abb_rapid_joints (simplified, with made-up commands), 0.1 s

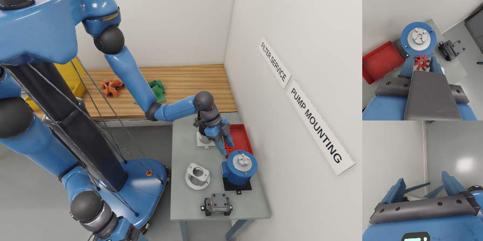R joints 20 -13 140 0 -87 -133, 431 -345 163, 60 -22 -77, -76 -44 -47, 94. L joints -10 20 112 7 -96 -8, 615 96 209, 55 -22 -81, -36 -93 0, 42. Torso joints 669. Base. Camera 606 -330 836, -27 60 -75, 93 36 -4
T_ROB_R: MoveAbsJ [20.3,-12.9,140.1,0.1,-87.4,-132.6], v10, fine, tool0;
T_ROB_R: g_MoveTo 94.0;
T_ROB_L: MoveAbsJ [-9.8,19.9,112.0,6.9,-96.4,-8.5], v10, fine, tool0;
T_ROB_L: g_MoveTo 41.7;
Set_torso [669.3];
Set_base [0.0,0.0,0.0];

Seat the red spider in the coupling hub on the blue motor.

T_ROB_L: MoveAbsJ [-9.4,27.6,102.7,7.7,-94.9,-9.7], v400, fine, tool0;
T_ROB_L: g_MoveTo 32.3;
Set_base [-0.2,-0.1,0.0];
